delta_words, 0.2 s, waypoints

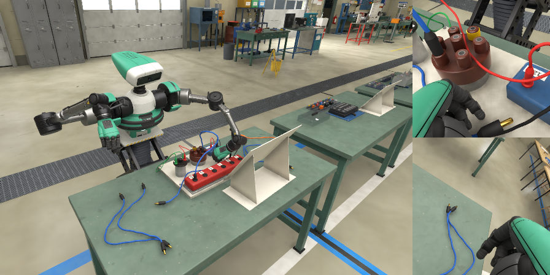R -363 597 948, 1 100 0, 52 -1 -85, 16, tips 15 25 124, 16 68 125, 6 44 74, -10 40 66, -21 39 60. L 109 875 1333, 2 90 44, 98 -10 16, 19, tips 15 -23 124, 15 -71 125, 7 -43 74, -10 -40 66, -21 -39 60. Base. Camera 917, 2 48 88, 100 -4 0

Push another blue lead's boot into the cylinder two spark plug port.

R close 1t500500500i500500500m500500500r500500500l500500500 L down 3 away 1 open 1t500500500i500500500m500500500r500500501l500500499 B500500500
